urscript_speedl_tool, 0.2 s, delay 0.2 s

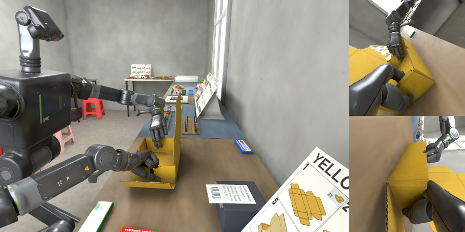R -58 398 615, 73 68 -1, 12 -12 99, 0, tips 12 41 123, 21 52 126, 6 53 124, -10 43 56, -22 42 51. L -65 382 850, 26 93 -24, 11 22 97, 9, tips 15 -34 124, 23 -58 124, 6 -58 124, -10 -44 55, -22 -42 51. Base. Camera 421, 0 28 96, 100 0 0

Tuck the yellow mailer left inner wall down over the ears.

speedl(in_tool([0.000, 0.000, 0.002, 0.00, 0.00, 0.00]), a=5) # right
rq_move(254) # right
set_thumb([0.000, 0.000, 0.000]) # right
set_index([0.000, 0.000, 0.000]) # right
set_middle([0.000, 0.000, 0.000]) # right
set_ring([0.000, 0.000, 0.000]) # right
set_little([0.000, 0.000, 0.000]) # right
speedl(in_tool([-0.018, -0.004, -0.037, 0.04, 0.02, 0.01]), a=5) # left
rq_move(254) # left
set_thumb([-0.001, -0.006, -0.001]) # left
set_index([-0.003, 0.008, 0.000]) # left
set_middle([-0.001, 0.008, 0.003]) # left
set_ring([0.000, 0.000, 0.000]) # left
set_little([0.000, 0.000, 0.000]) # left
set_base([0.000, 0.000, 0.00])
